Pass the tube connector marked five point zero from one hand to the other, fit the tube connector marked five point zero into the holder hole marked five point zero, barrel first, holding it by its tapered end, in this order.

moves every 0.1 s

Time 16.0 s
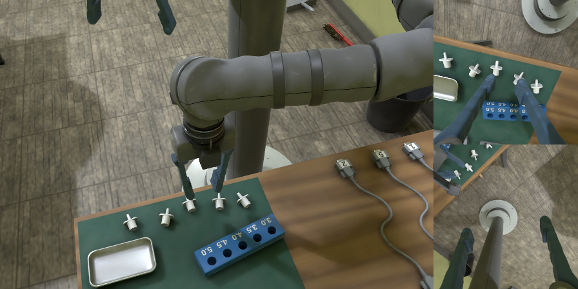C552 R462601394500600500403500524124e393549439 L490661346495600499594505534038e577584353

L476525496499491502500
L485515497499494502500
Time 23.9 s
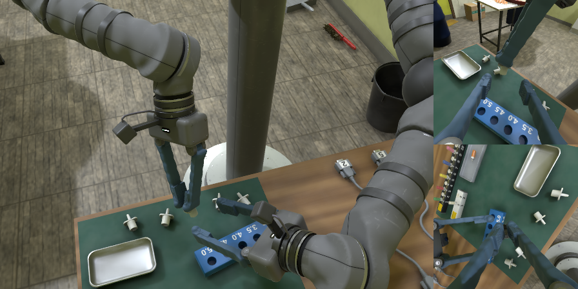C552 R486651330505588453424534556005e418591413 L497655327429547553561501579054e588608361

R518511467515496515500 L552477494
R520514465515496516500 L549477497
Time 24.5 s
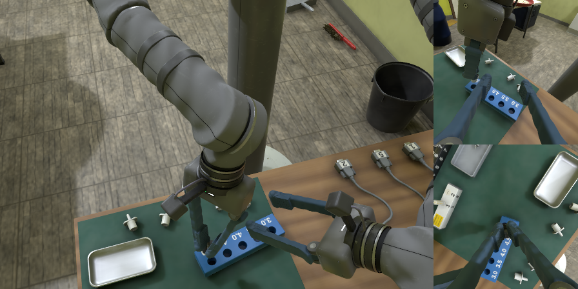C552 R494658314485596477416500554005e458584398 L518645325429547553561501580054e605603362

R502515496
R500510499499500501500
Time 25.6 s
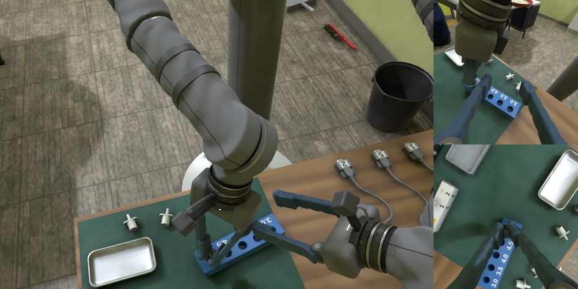C552 R494663313482596479416496554005e465586398 L519645325430547553561501579054e605602362

R499505501500500501500
R500505500
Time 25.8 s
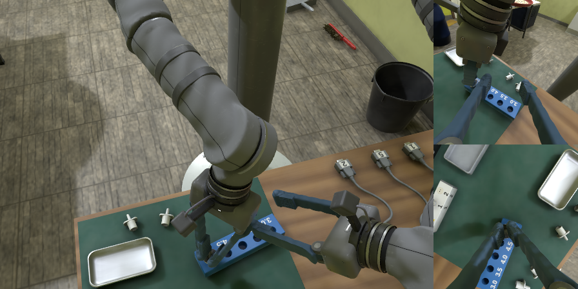C552 R494664313482596479416496554005e465586398 L519645325430547553561501579054e605602362

R501505500
R500506500
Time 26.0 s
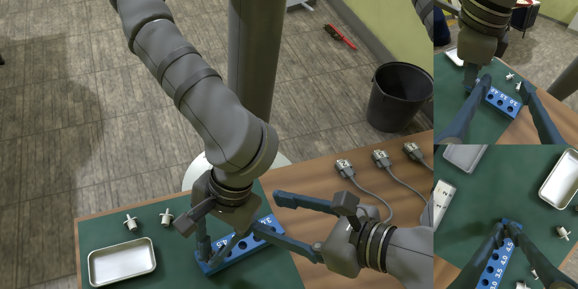C552 R494664313481596479416495554005e466587398 L519645325430547553561501579054e605602362

R500506500
R500506500
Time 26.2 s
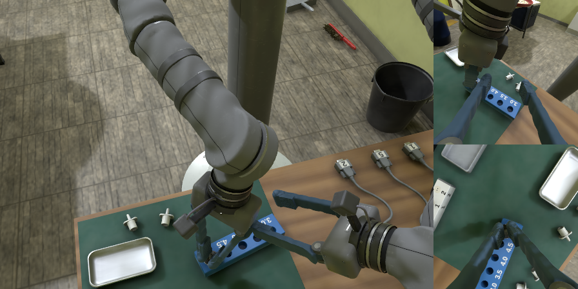C552 R494666313481596479416495554005e466587399 L519645325430547553561501579054e605602362

R500506499
R500506499
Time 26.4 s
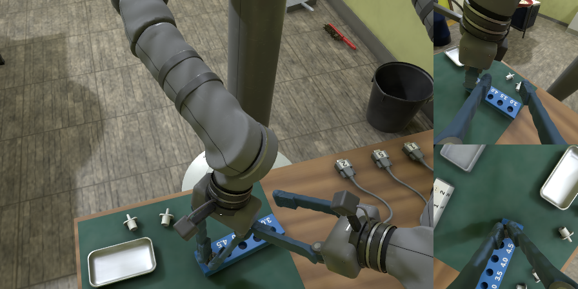C552 R494667313481596479416495554005e467588399 L519645325430547553561501579054e605602362

R500506500
R500505500
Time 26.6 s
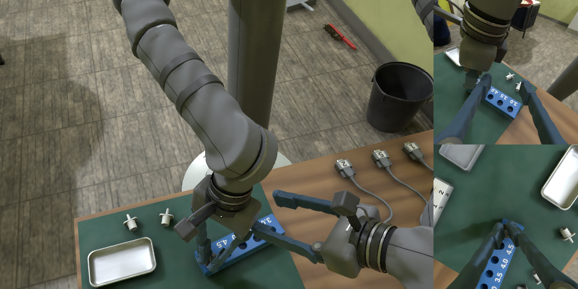C552 R494668313481596479416495554005e467589399 L519645325430547553561501579054e605602362

hold
hold
hold
R500500500
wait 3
R500500500500500500516
hold
hold
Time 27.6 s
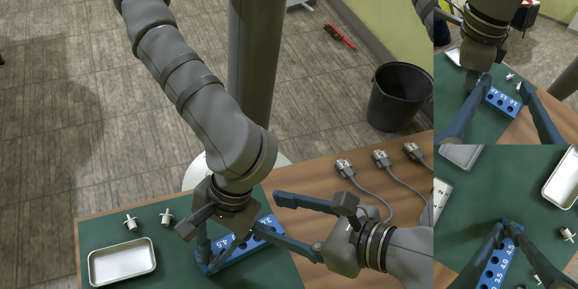C552 R494668313481596479416495554005e467589399 L519645325430547553561501579054e605602362

hold
hold
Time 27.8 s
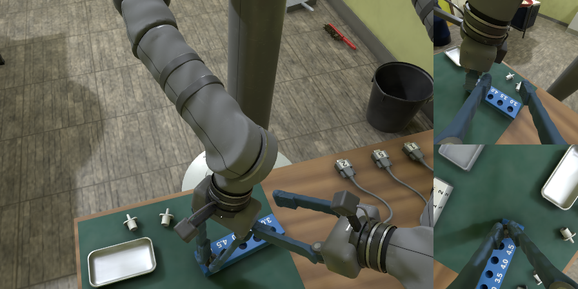C552 R494668313481596479416495554017e467589399 L519645325430547553561501579054e605602362

hold
R500497500
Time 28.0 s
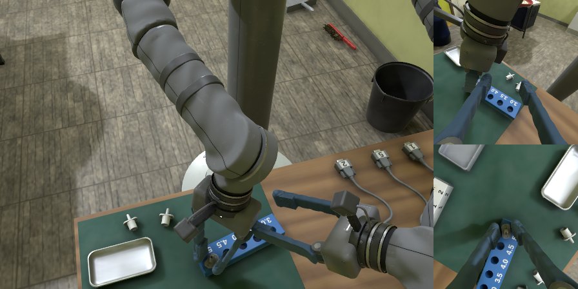C552 R494668313481596479416495554022e467589399 L519645325430547553561501579054e605602362

R500491501
R500482504
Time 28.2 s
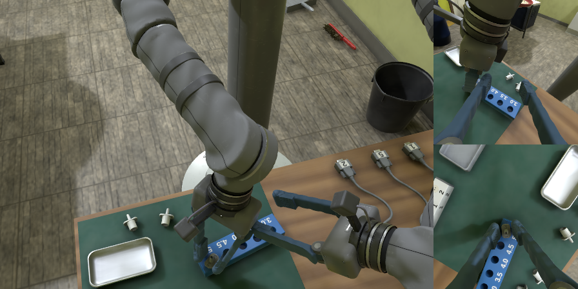C552 R494667313481596479416495554022e467588399 L519645325430547553561501579054e605602362

R500474511
R498469519500500500540
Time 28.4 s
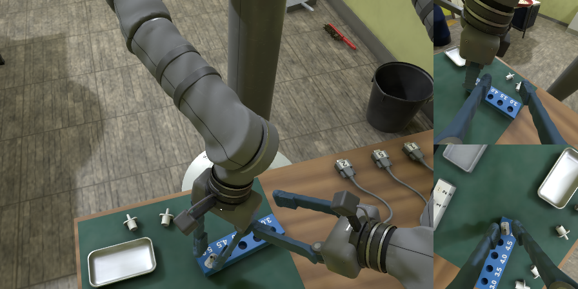C552 R495663314481596479416496554022e463585398 L519645325430547553561501579054e605602362

R495469529501500500540
R492470535501500500540
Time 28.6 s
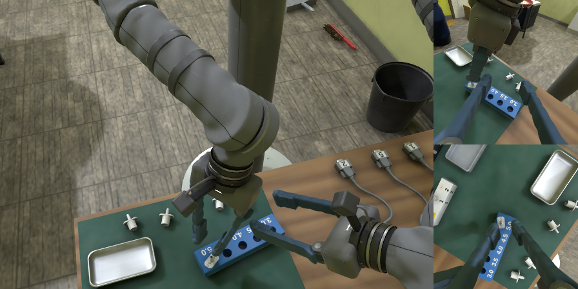C552 R494657319481596478416496554022e456581398 L519645325430547553561501579054e605602362

R491474536501500500540
R492479531501501500540
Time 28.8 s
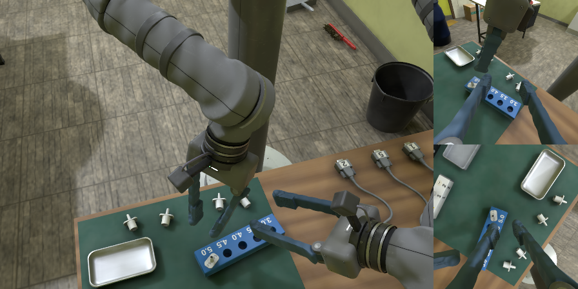C552 R493652325481596478416496554035e448577399 L519645325430547553561501579054e605602362

R495485523501501500535
R497490515
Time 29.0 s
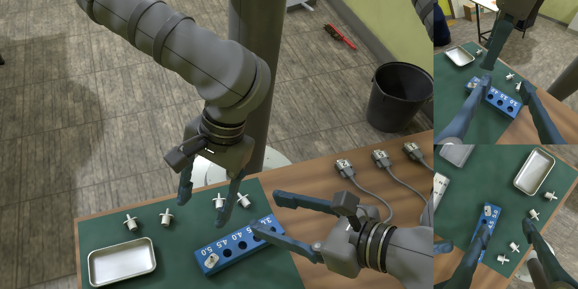C552 R492650329481596478416496554062e443574400 L519645325430547553561501579054e605602362

hold
R499498503
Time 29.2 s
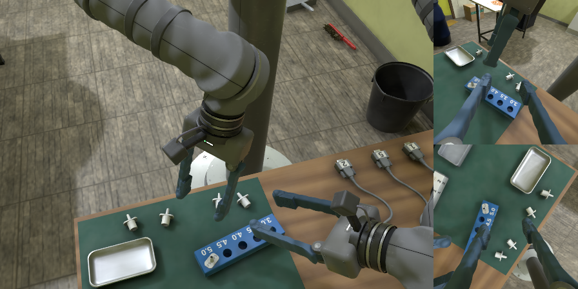C552 R491648331481596478416496554064e442573401 L519645325430547553561501579054e605602362

hold
hold
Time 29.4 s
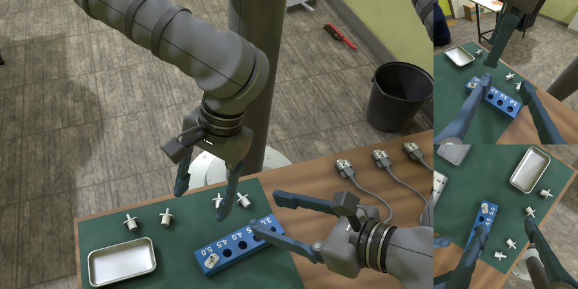C552 R491648332481596479416495554070e442573401 L519645325430547553561501579054e605602362

hold
hold
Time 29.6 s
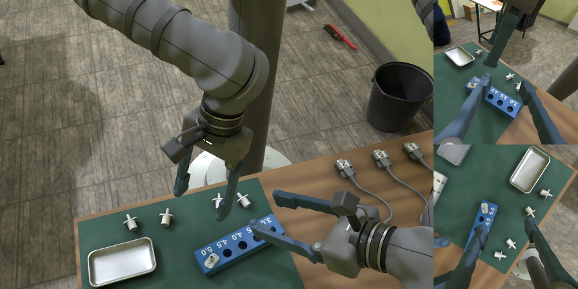C552 R491648332481596479416495554070e442573401 L519645325430547553561501579054e605602362

hold
hold
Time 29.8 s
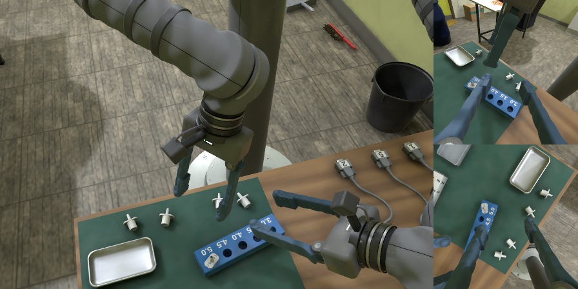C552 R491648332481596479416495554070e442573401 L519645325430547553561501579054e605602362

hold
hold
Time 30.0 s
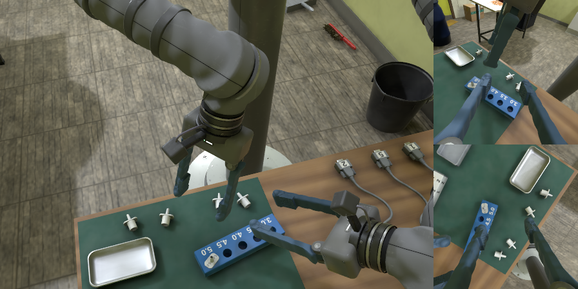C552 R491648332481596479416495554070e442573400 L519645325430547553561501579054e605602362

done
